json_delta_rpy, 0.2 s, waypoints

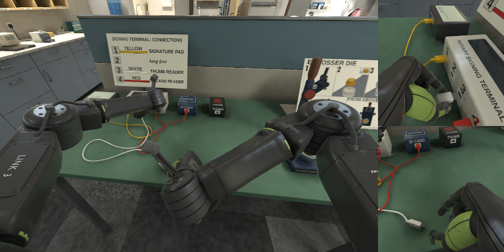R 382 79 59, 32 51 -80, 85 -53 0, 16, tips 15 25 124, 15 69 126, 6 44 74, -10 40 66, -22 39 59. L 715 283 41, 65 1 -76, 5 -100 3, 5, tips 12 -31 125, 16 -57 127, 7 -45 64, -10 -43 57, -21 -41 52. Base. Head 5 39. Camera 108 9 452, 77 7 -63, 9 -100 0

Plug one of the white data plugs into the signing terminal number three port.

{"right": {"grip": 0.16, "thumb": {"thumb_x": 0.1, "thumb_y": -0.7, "thumb_z": 0.0}, "index": {"index_x": 0.1, "index_y": -0.2, "index_z": -0.1}, "middle": {"middle_x": 0.5, "middle_y": -1.0, "middle_z": -1.0}, "ring": {"ring_x": -0.1, "ring_y": -0.1, "ring_z": -0.1}, "little": {"little_x": 0.2, "little_y": 0.1, "little_z": 0.0}}, "left": {"position": {"x": 7.3, "y": 1.0, "z": -1.1}, "rotation": {"roll": -0.7, "pitch": 1.0, "yaw": -0.5}, "grip": 0.00, "thumb": {"thumb_x": 4.0, "thumb_y": -18.0, "thumb_z": -5.0}, "index": {"index_x": 3.0, "index_y": 18.0, "index_z": -6.0}, "middle": {"middle_x": -0.1, "middle_y": -0.7, "middle_z": -0.5}, "ring": {"ring_x": 0.0, "ring_y": 1.0, "ring_z": 0.0}, "little": {"little_x": 0.0, "little_y": -1.0, "little_z": -1.0}}, "base": {"forward": -0.1, "left": -0.1, "turn_left": 0.0}, "head": {"pan": -0.1, "tilt": 0.0}}
